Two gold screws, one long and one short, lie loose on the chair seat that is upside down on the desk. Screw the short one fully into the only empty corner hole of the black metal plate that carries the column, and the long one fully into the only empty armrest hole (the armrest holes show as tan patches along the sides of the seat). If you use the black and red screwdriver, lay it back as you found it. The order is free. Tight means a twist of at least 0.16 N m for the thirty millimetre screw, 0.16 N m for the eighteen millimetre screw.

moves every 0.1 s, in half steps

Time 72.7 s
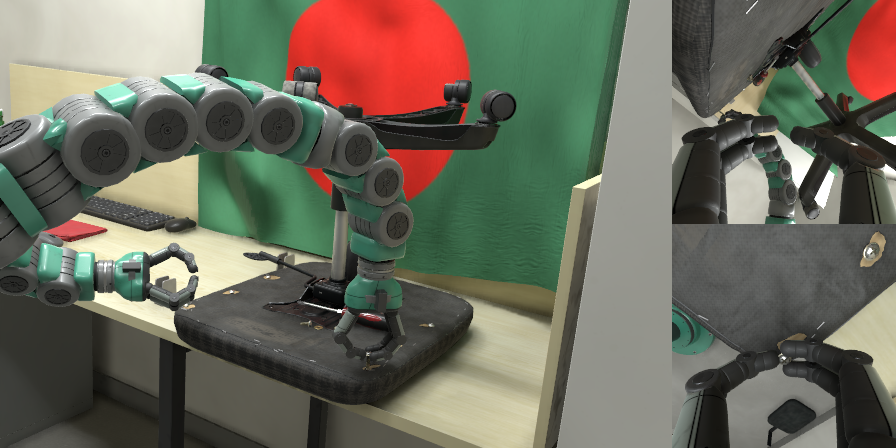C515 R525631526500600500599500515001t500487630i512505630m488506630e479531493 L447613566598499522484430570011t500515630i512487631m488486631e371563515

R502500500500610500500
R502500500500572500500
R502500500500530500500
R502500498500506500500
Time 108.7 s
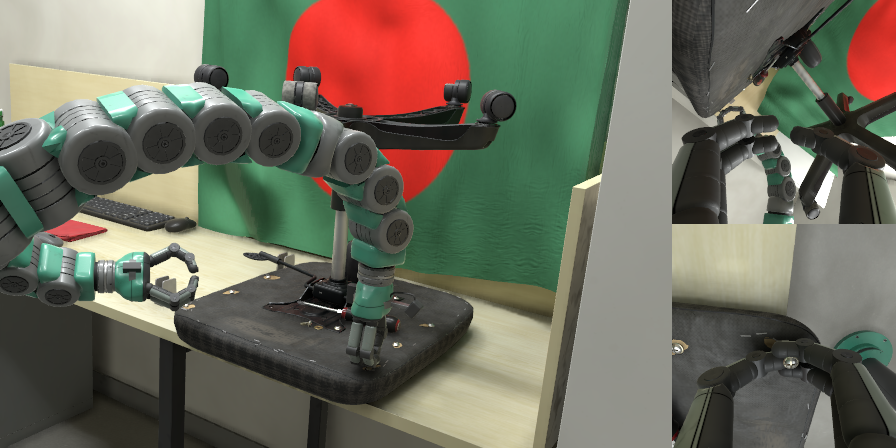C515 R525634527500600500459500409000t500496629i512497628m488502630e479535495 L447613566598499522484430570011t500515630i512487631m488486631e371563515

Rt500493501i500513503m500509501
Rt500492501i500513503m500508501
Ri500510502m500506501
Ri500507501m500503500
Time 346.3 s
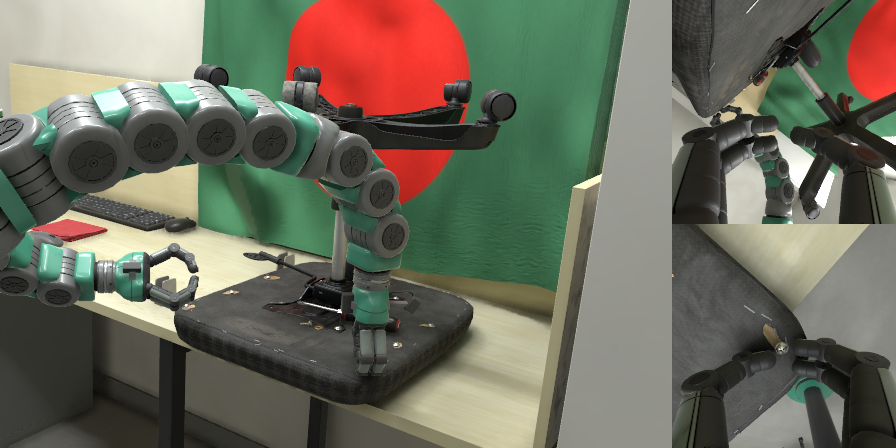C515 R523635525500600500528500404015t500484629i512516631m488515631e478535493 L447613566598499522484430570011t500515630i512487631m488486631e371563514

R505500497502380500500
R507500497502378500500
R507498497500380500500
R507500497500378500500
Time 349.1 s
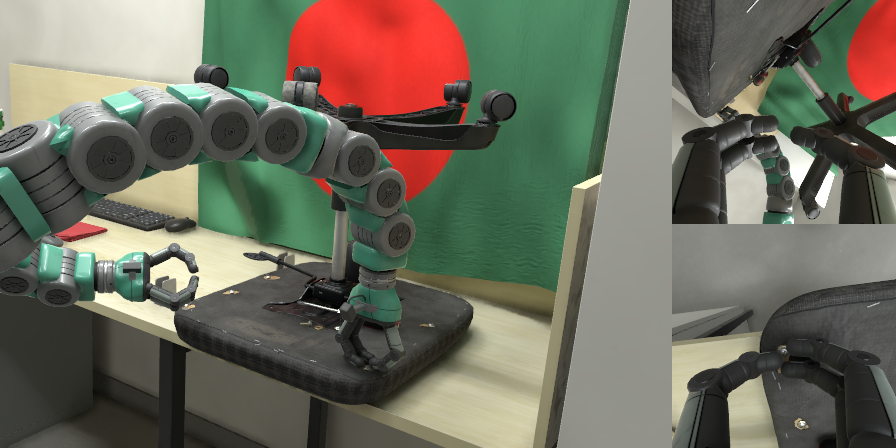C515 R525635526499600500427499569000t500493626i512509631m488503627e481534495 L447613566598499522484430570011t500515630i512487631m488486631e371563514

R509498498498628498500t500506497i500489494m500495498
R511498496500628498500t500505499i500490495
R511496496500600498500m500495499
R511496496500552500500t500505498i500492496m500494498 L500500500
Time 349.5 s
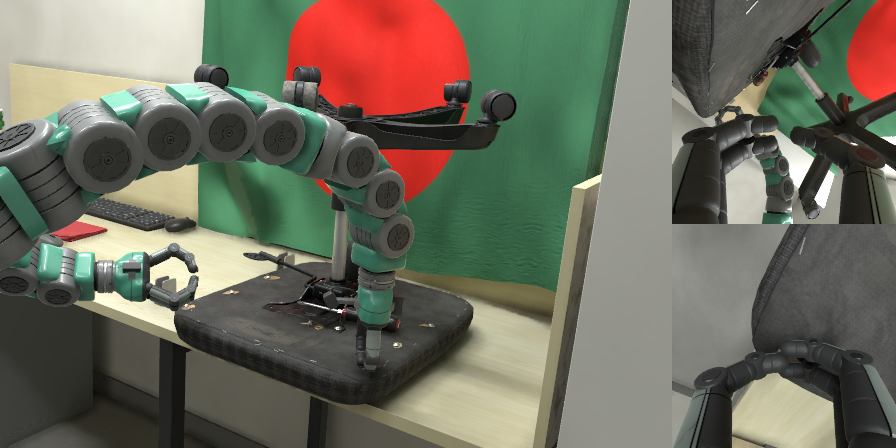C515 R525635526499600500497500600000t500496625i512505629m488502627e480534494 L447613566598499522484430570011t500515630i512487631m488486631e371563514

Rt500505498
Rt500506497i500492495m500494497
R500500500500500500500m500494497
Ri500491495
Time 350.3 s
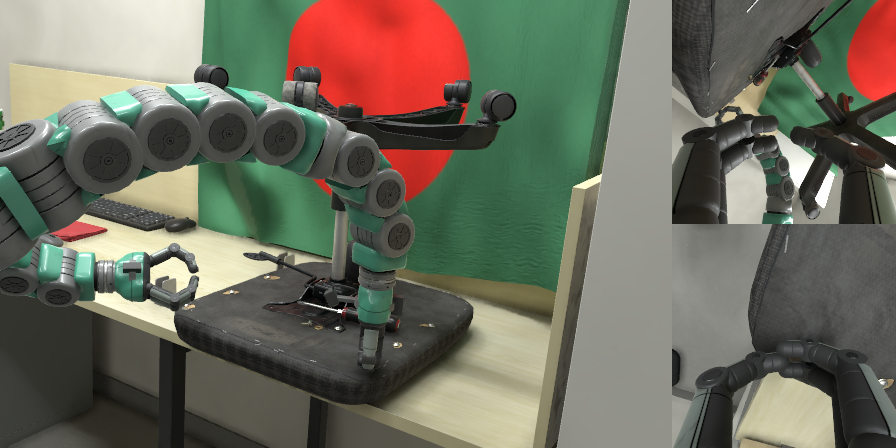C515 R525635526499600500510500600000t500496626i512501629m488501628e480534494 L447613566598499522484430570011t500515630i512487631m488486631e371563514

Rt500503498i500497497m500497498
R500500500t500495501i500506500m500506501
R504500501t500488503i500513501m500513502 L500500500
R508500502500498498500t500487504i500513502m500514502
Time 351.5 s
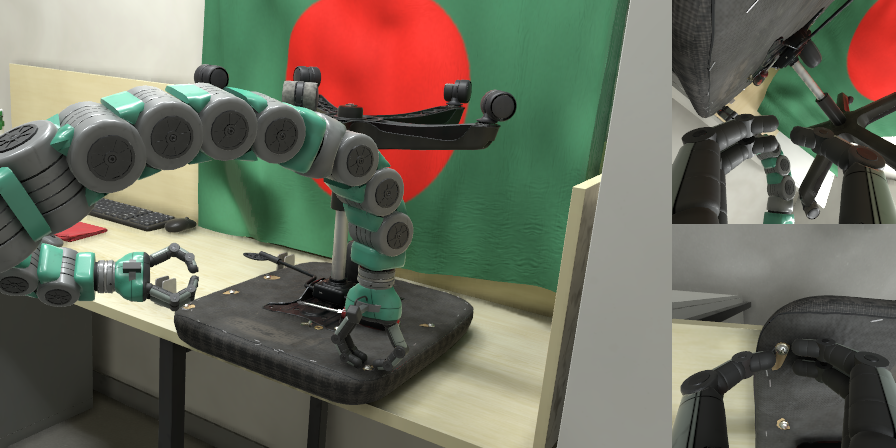C515 R525635527500600500406500535015t500483630i512516631m488516631e480534495 L447613566598499522484430570011t500515630i512487631m488486631e371563514

R494500499500390500500
R494500499500392500500
R496500499500426500500
R498500500500466500500
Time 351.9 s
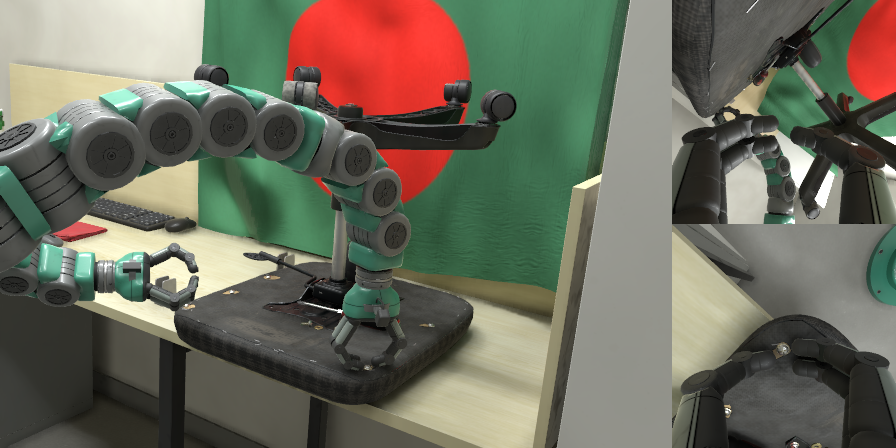C515 R524635527500600500404500474015t500483630i512516631m488516631e480534495 L447613566598499522484430570011t500515630i512487631m488486631e371563514

hold
hold
R500504498500502502500
R500506498500504502500t500503500i500497500m500497500
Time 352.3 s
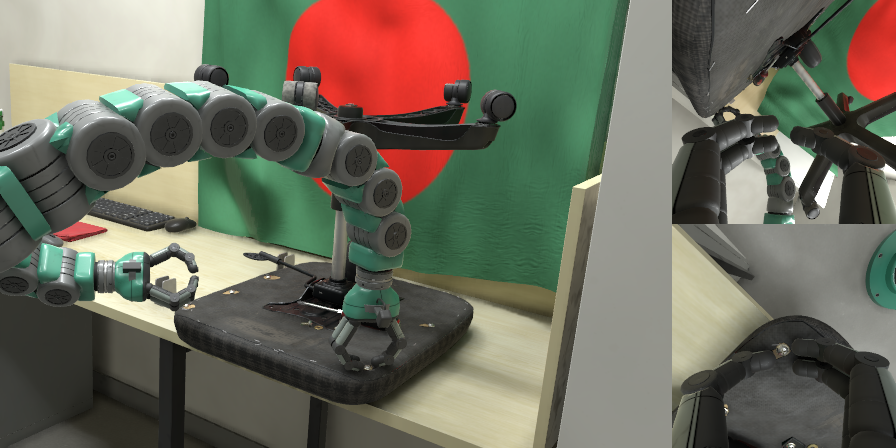C515 R524636527500600500404500473015t500484629i512515631m488515631e480534495 L447613566598499522484430570011t500515630i512487631m488486631e371563514

Rt500505500i500495500m500495500
Ri500495500
R500502500500502500500t500504500i500495500m500495500
R500502500500510500500t500498500i500495500m500495500
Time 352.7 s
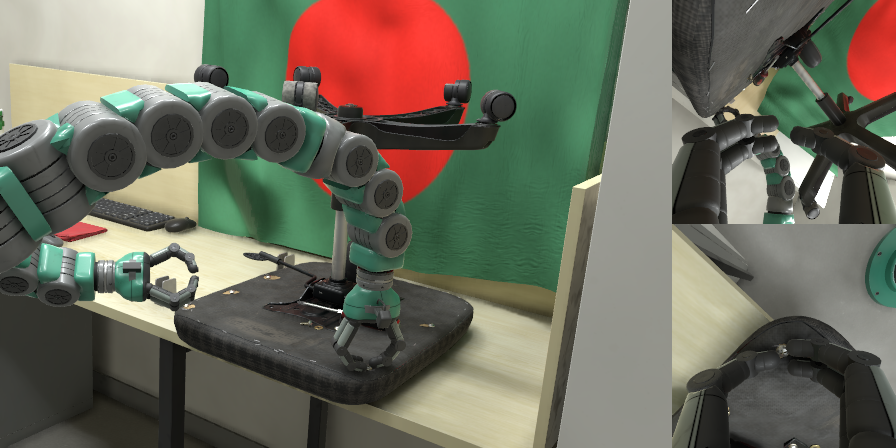C515 R524636527500600500403499474006t500487630i512510631m488511631e480534495 L447613566598499522484430570011t500515630i512487631m488486631e371563514

R502504500500552500500i500495500m500495500
R504504501500596500500i500501500m500495500
R506502501500622500500t500502499i500499499m500500499
R508502502500628500500t500504499i500498499m500500499
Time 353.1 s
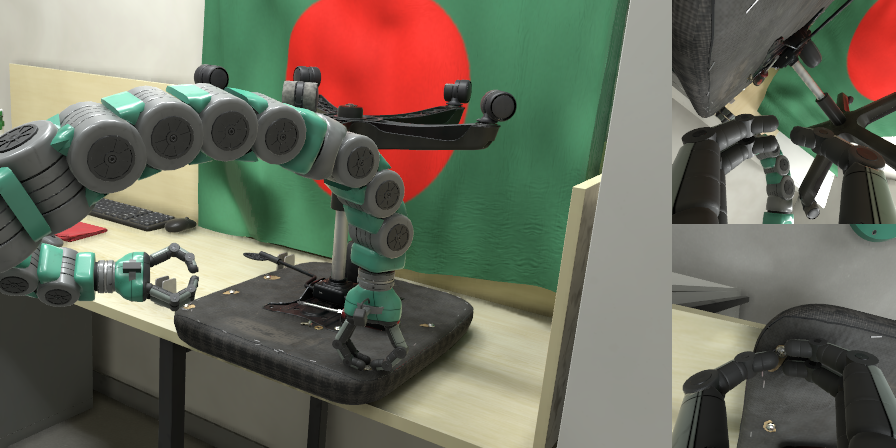C515 R525636527499600500408499540004t500486629i512509630m488506630e480535495 L447613566598499522484430570011t500515630i512487631m488486631e371563514

R509502498500630500500
R507502497498628500500t500503499
R505502497498628500500
R505502495500628500500
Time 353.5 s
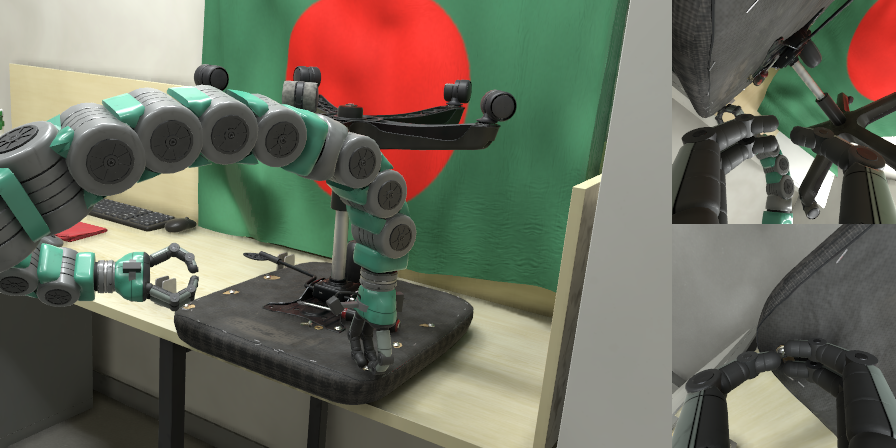C515 R526636526499600500474500597002t500488628i512508630m488506629e481535495 L447613566598499522484430570011t500515630i512487631m488486631e371563514

R503502494500628498500
R503502494498628500500
R501502494498626500500
R502502492500622500500 L500500500
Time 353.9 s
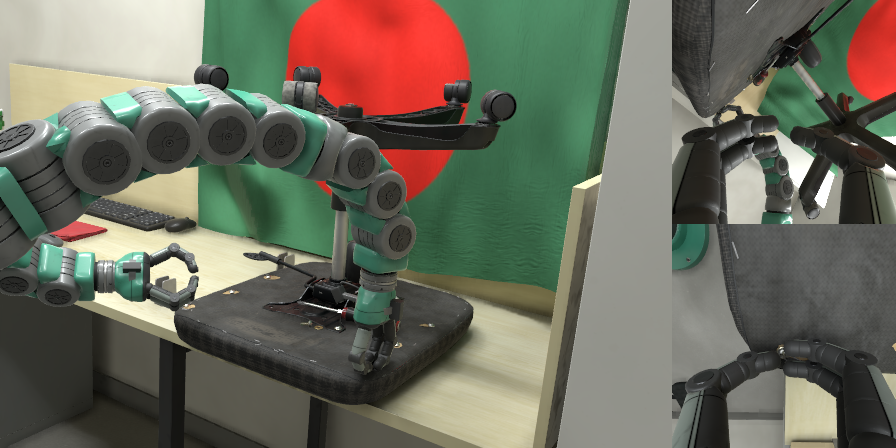C515 R526636525499600500558501581002t500488628i512508630m488506629e481535494 L447613566598499522484430570011t500515630i512487631m488486631e371563514

R500502492500622500500
R499502494500622500500
R497502493498622500500
R497502493498622500500
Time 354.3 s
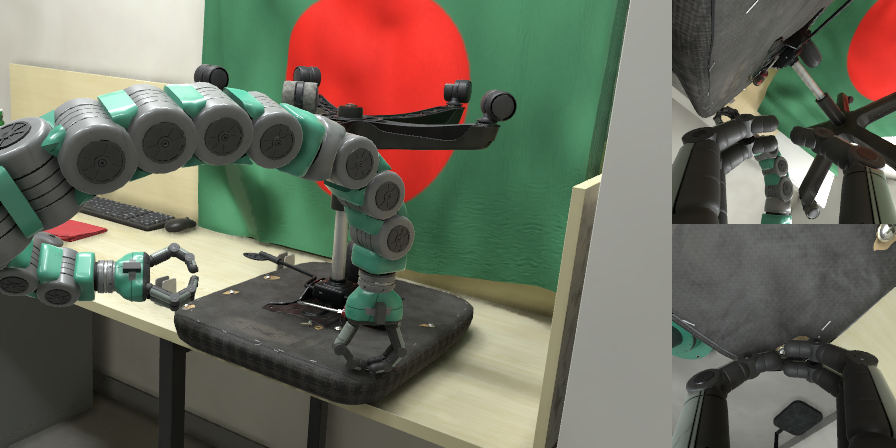C515 R525636525499600500600501510002t500489628i512508630m488506629e480535493 L447613566598499522484430570011t500515630i512487631m488486631e371563514

R495502495498624500500
R495502495500622500500
R494502497500622500500
R493502497500622500500
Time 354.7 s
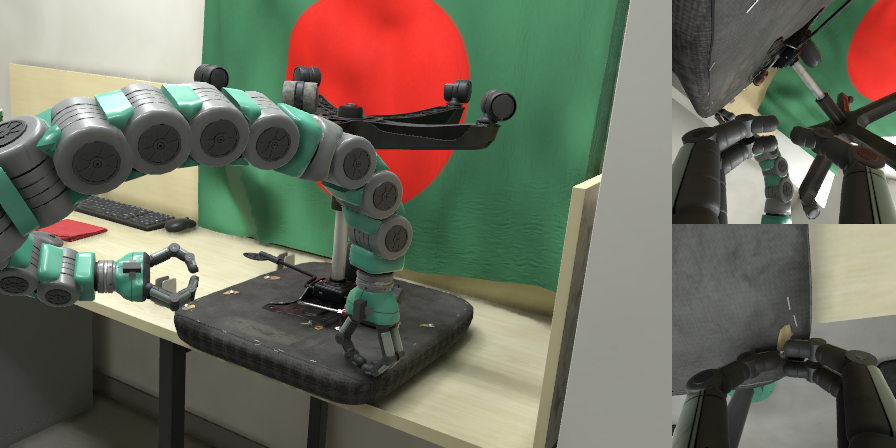C515 R524636525500600500573500431002t500488629i512508630m488506629e479535493 L447613566598499522484430570011t500515630i512487631m488486631e371563514

R492502498500624500500
R494502501500626502500
R493502503500628502500 L500500500
R495502503498628500500
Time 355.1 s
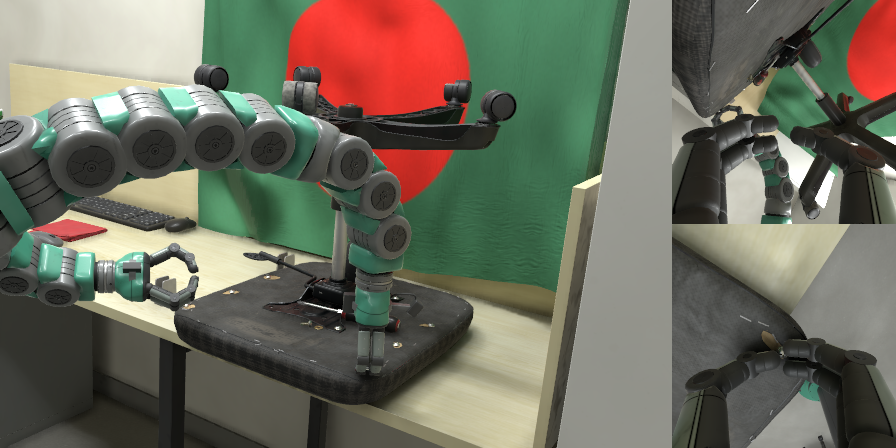C515 R524636525500600501504501400002t500488629i512507630m488506629e478536494 L447613566598499522484430570011t500515630i512487631m488486631e371563514

R495502503498602500500
R496502501500552500500t500499500i500503500m500504501
R496500499500488500500t500497501i500507501m500508501
R494498497500426500500t500496501i500509501m500509501
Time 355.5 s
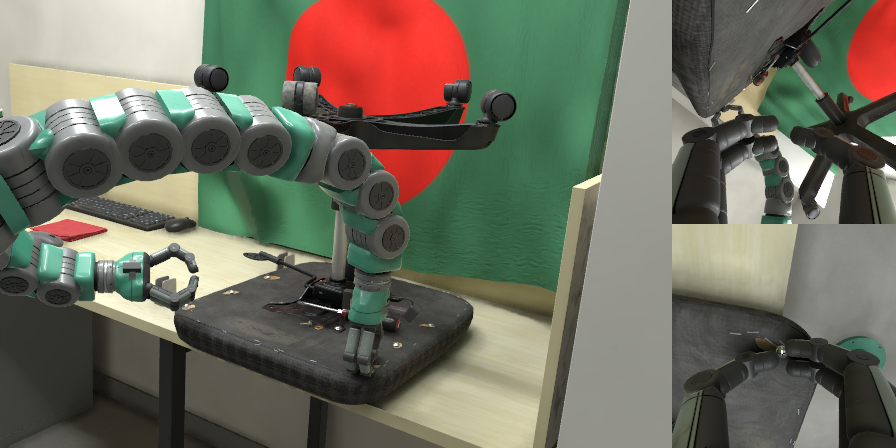C515 R524636526500600500472500404008t500486629i512511630m488511630e477537495 L447613566598499522484430570011t500515630i512487631m488486631e371563514

R499498494500388500500t500496501m500508501
R502500492500376502500m500504500
R501500494500376502500t500499500i500501500m500501500
R503500494500376500500
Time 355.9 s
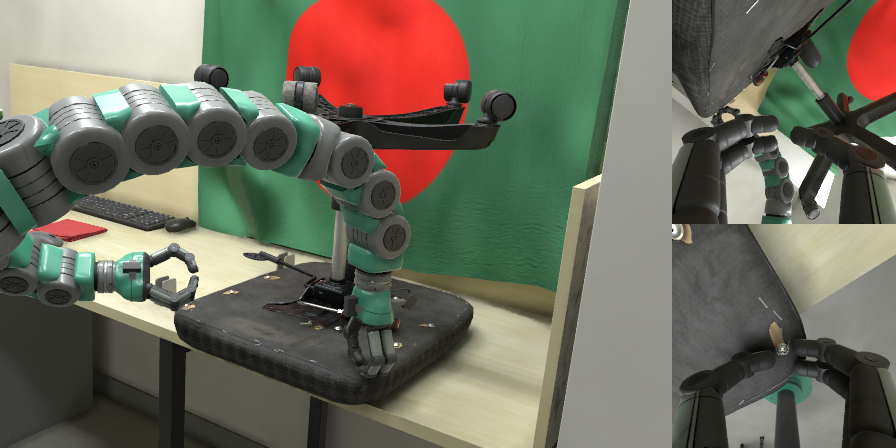C515 R524635524499600499555500416016t500483629i512516631m488516631e478535494 L447613566598499522484430570011t500515630i512487631m488486631e371563514

R505500497502378500500
R507500497502378500500
R506500499502378500500
R508500500502380500500
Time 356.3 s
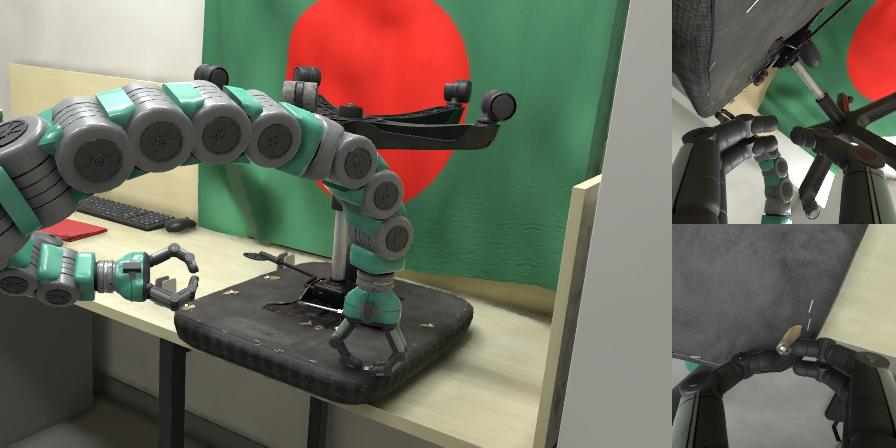C515 R525636524499600500599501487016t500483629i512515631m488516631e479535493 L447613566598499522484430570011t500515630i512487631m488486631e371563514

R508500502500380500500
R506500501500378500500
R503500505502378500500
R506500503502378500500
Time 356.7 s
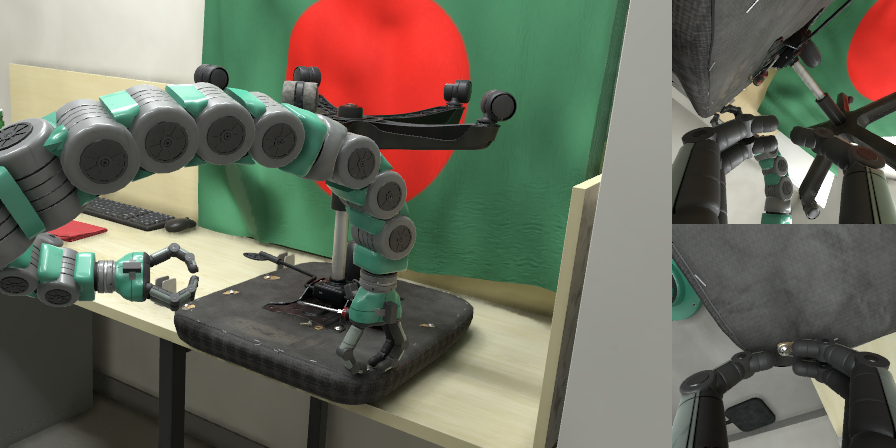C515 R526636524499600500575501566016t500483629i512515631m488516630e480535493 L447613566598499522484430570011t500515630i512487631m488486631e371563514

R505500505500378500500
R503500507500376500500
R501500506502374500500
R499500506502372500500
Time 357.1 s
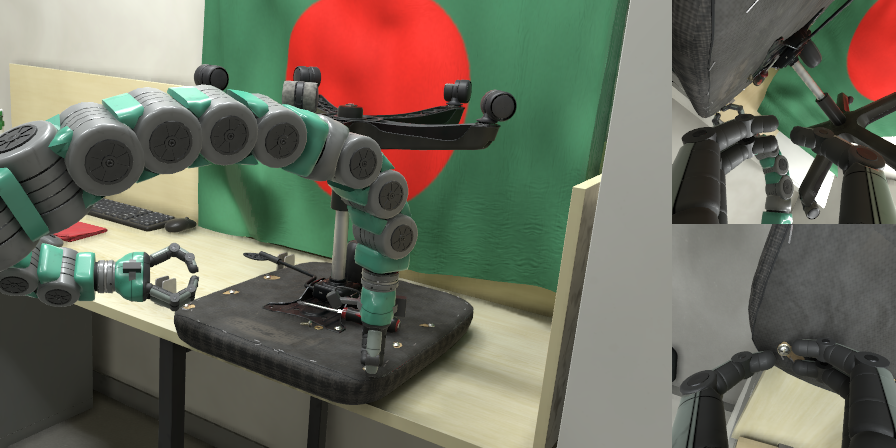C515 R526636525499600500508500600016t500483629i512515631m488516631e481535494 L447613566598499522484430570011t500515630i512487631m488486631e371563514

R497500507500374500500
R497500506500374500500
R495500503500372500500
R495500503502372500500
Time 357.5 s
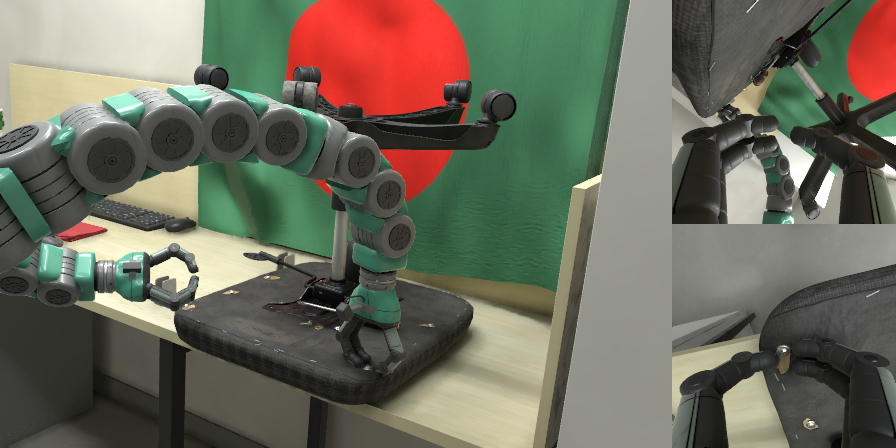C515 R525636527500600500419500559016t500483629i512515631m488516631e481535495 L447613566598499522484430570011t500515630i512487631m488486631e371563514

R495500503502372500500
R496500501500374500500
R494500499500382500500
R496500499500422500500
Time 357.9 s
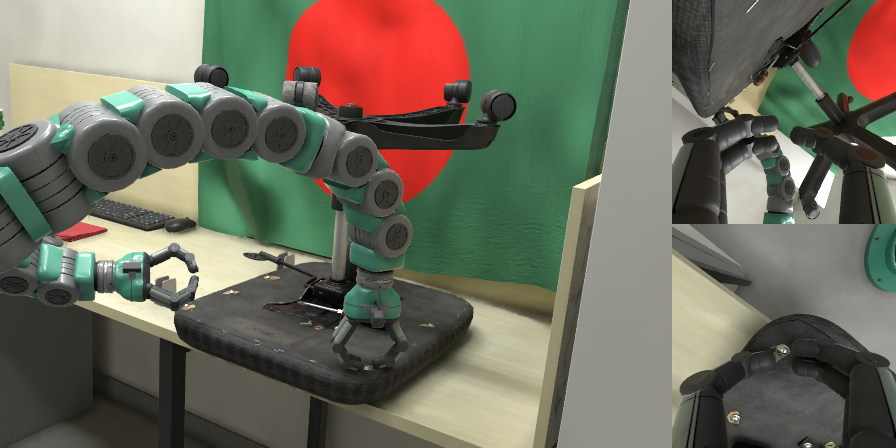C515 R524636527499600500402499479016t500483629i512515631m488516631e480534495 L447613566598499522484430570011t500515630i512487631m488486631e371563514

hold
R498500500500494500500
hold
R500500500
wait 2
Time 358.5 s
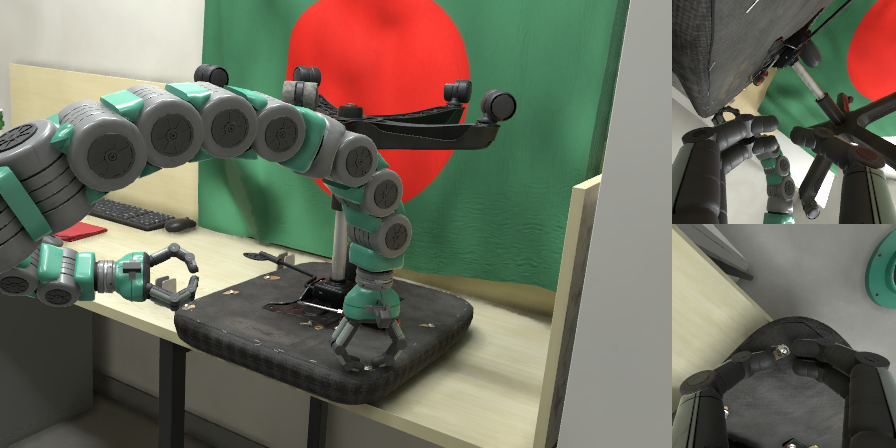C515 R524636527500600500404499473016t500483629i512515631m488516631e480534495 L447613566598499522484430570011t500515630i512487631m488486631e371563514

R500500502502502498500t500503500i500497500m500497500
Rt500505500i500495500m500495500
R500502500500502500500t500505500
R500502500t500504500i500495500m500495500
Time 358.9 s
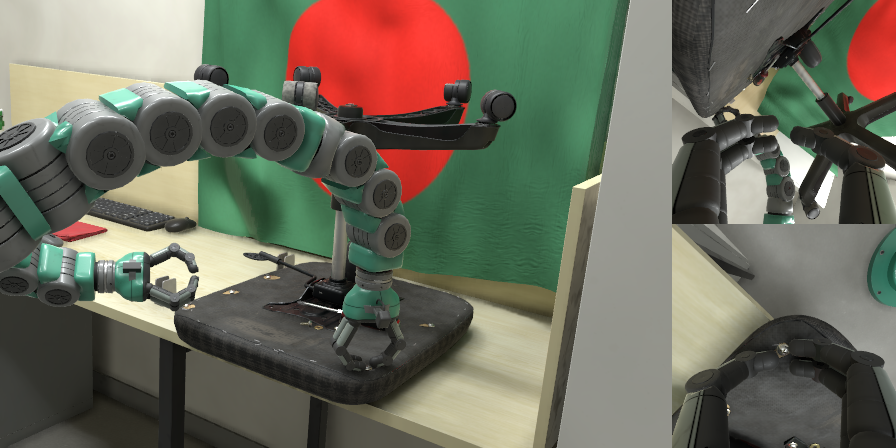C515 R524636527500600501403500474008t500487629i512512631m488512631e480534495 L447613566598499522484430570011t500515630i512487631m488486631e371563514

R500502500500510500500t500498500i500495500m500495500
R502502500500552500500i500495500m500495500
R506502501500596500500i500501500m500495500
R508502502500622500500t500502499i500499499m500500499
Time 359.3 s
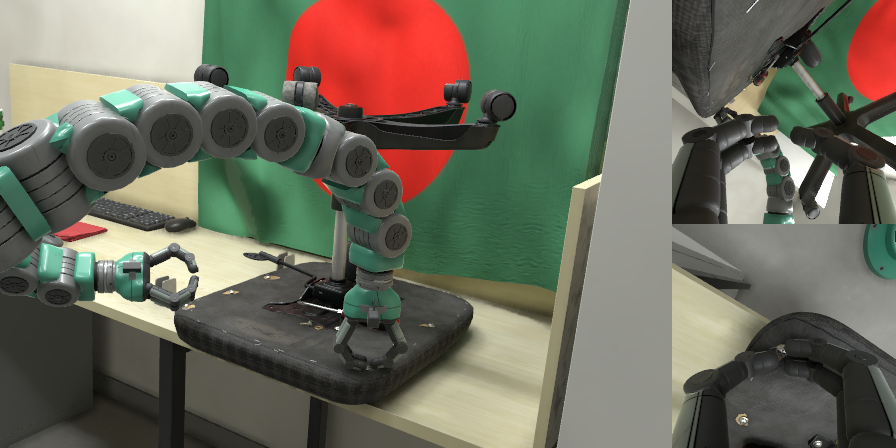C515 R525636527500600500400500507005t500486629i512509630m488506631e480534495 L447613566598499522484430570011t500515630i512487631m488486631e371563514

R508502500500628500500t500504499i500498499m500500499
R507500497500628500500t500504499
R507500497500628500500t500503499
R505500497500626500500
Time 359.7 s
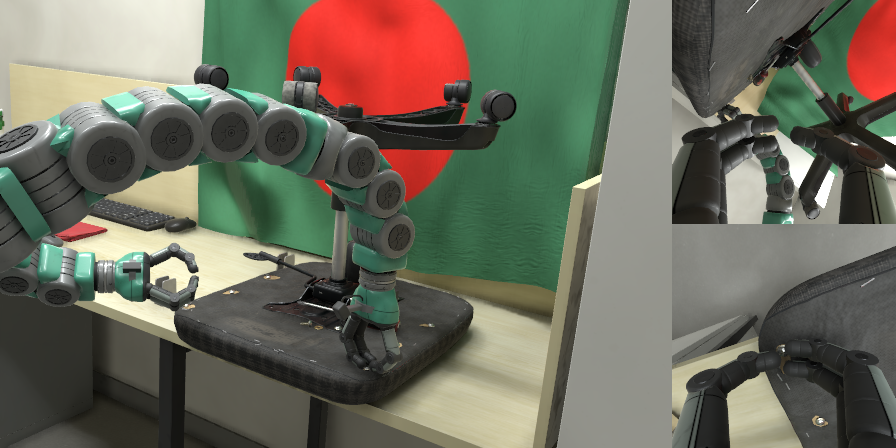C515 R526636527500600500444500583002t500488629i512509630m488506630e481535495 L447613566598499522484430570011t500515630i512487631m488486631e371563514

R505500495500626500500
R503500494500626500500
R503500494500628500500
R501500494500626500500
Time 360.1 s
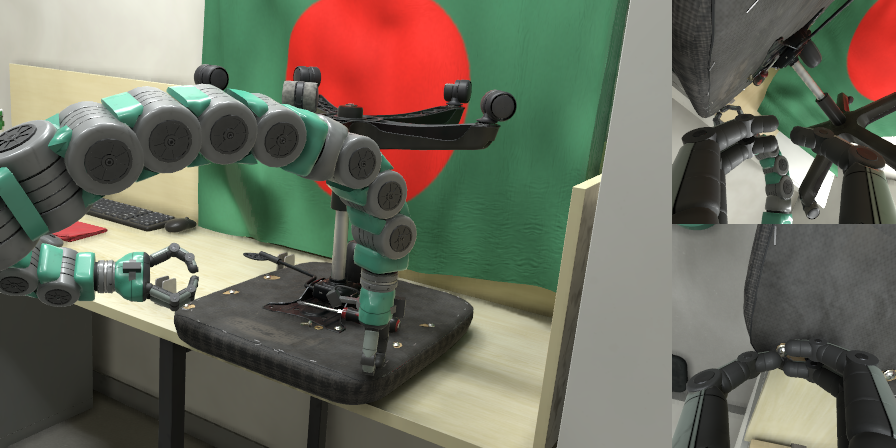C515 R526636526500600500518500598002t500489629i512509630m488506630e481535494 L447613566598499522484430570011t500515630i512487631m488486631e371563514

R499500494500624500500
R499500494500622500500
R497500495500622500500
R497500495500622500500
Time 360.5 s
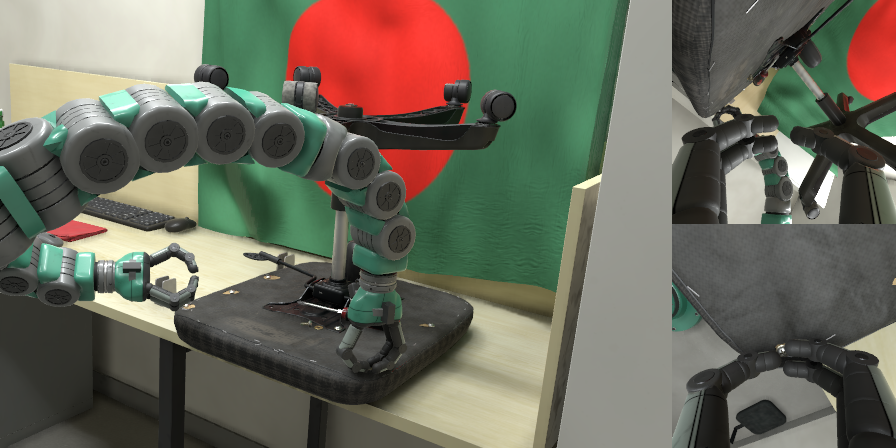C515 R526636525500600500592500540002t500489629i512509630m488506630e480535493 L447613566598499522484430570011t500515630i512487631m488486631e371563514

R494500497500622500500
R494500497500620500500
R494500499500622500500
R494500501500622502500
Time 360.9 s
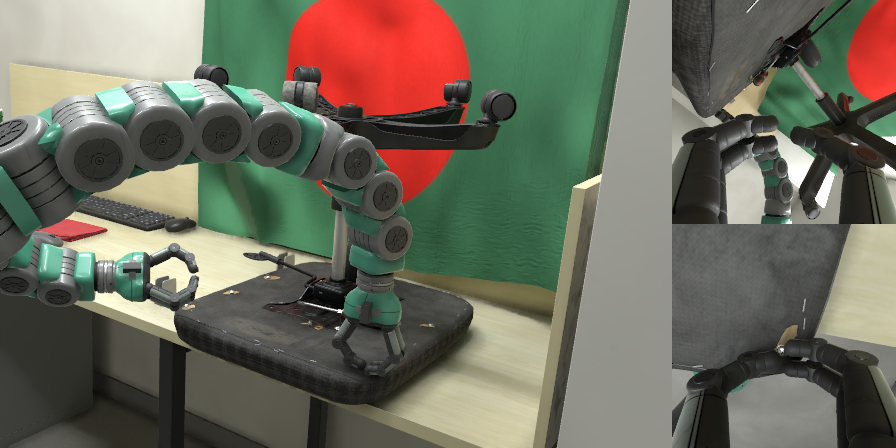C515 R525636524500600501590500457002t500489629i512509630m488506630e479534493 L447613566598499522484430570011t500515630i512487631m488486631e371563514

R495500503500620502500
R495500505500622500500
R497500507500622500500
R498500508500622500500
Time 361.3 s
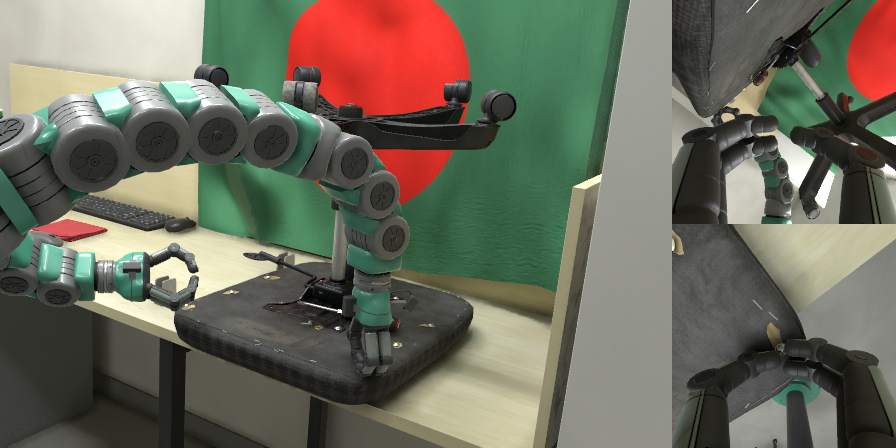C515 R523636525500600500527500404002t500489629i512509630m488506630e478535493 L447613566598499522484430570011t500515630i512487631m488486631e371563514

R500500508500624500500
R501500506500604500500t500501500i500499500
R500500502500556500500t500500499i500499500
R498498500500494500500t500499500i500501500m500501500
